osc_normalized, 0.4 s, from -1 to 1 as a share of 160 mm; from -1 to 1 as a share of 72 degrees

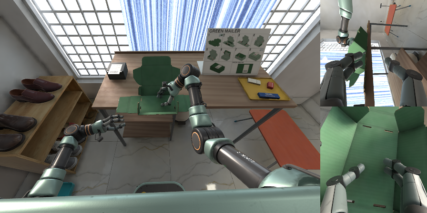R 592 -26 803, -3 59 -81, 97 21 11, 43, tips 0 -30 145, 12 30 146, -12 32 147. L 473 202 761, 30 -95 -9, -2 9 -100, 50, tips 0 34 145, 12 -33 146, -12 -33 147. Base. Head -2 52. Camera 126 -1 1341, 62 -2 -79, -3 -100 0

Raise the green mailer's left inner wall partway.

[0.000, 0.000, 0.000, 0.000, 0.000, 0.000, 0.18, 0.000, -0.008, 0.001, 0.000, 0.000, 0.000, 0.000, 0.000, 0.000, 0.276, 0.121, -0.205, -0.057, -0.015, 0.027, 0.20, 0.000, 0.000, 0.000, 0.000, 0.000, 0.000, 0.000, 0.000, 0.000, 0.000, 0.000, 0.000, 0.000, 0.000]
